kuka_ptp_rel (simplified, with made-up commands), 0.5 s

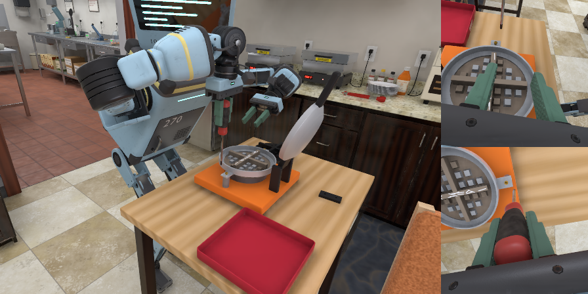R joints 147 39 -84 105 116 -105 -111, 449 -171 266, -1 1 -100, 3 -100 -1, 29. L joints 131 49 -92 120 -47 38 -45, 430 22 206, -7 -87 -48, -99 11 -4, 43. Torso joints 329. Base. Camera 877 -756 520, -54 73 -42, 79 61 5

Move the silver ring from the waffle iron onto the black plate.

R: PTP_REL {A1 4.96, A2 14.38, A3 -0.80, A4 10.21, A5 3.69, A6 -2.43, A7 18.25}
R: GRIP(0.2)
L: PTP_REL {A1 9.28, A2 -8.54, A3 -3.64, A4 -3.65, A5 -6.07, A6 16.78, A7 -0.32}
L: GRIP(32.1)
